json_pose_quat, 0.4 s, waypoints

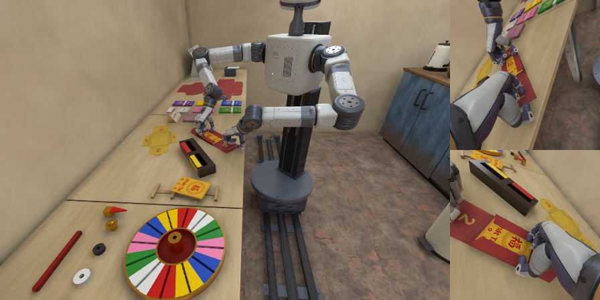R 545 -121 5, -2 20 -98, 100 4 -1, 20, tips 17 22 106, 17 72 108, 6 43 75, -10 40 66, -21 39 59. L 522 74 4, 1 -5 -100, -4 100 -5, 12, tips 17 -27 106, 17 -67 108, 6 -43 74, -10 -40 66, -22 -39 60. Base. Camera 1077 698 525, -52 -66 -54, -77 64 -4
{"right": {"position": [0.545, -0.121, 0.005], "rotation": [0.076, -0.688, -0.718, -0.067], "gripper": 0.020, "thumb": [0.017, 0.022, 0.106], "index": [0.017, 0.072, 0.108], "middle": [0.006, 0.043, 0.075], "ring": [-0.010, 0.040, 0.066], "little": [-0.021, 0.039, 0.059]}, "left": {"position": [0.522, 0.074, 0.004], "rotation": [0.004, -0.020, 0.999, -0.024], "gripper": 0.012, "thumb": [0.017, -0.027, 0.106], "index": [0.017, -0.067, 0.108], "middle": [0.006, -0.043, 0.074], "ring": [-0.010, -0.040, 0.066], "little": [-0.022, -0.039, 0.060]}, "base": [0.000, 0.000, 0.000]}

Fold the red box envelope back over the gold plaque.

{"right": {"position": [0.544, -0.121, -0.003], "rotation": [0.074, -0.689, -0.718, -0.068], "gripper": 0.024, "thumb": [0.017, 0.020, 0.109], "index": [0.016, 0.072, 0.108], "middle": [0.006, 0.044, 0.074]}, "left": {"position": [0.523, 0.069, -0.005], "rotation": [0.001, -0.021, 1.000, -0.019], "gripper": 0.013, "ring": [-0.010, -0.041, 0.065], "little": [-0.021, -0.039, 0.059]}}
